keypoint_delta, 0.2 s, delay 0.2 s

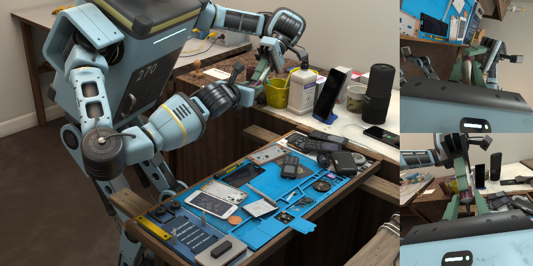R 152 528 1265, 57 16 80, 81 1 -58, 35. L 165 516 1283, -47 57 -67, -34 -82 -46, 20. Base. Camera 1535, 0 47 88, 100 0 0

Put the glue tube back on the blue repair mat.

R502499502504500496494500503 L500500500502503502498496498
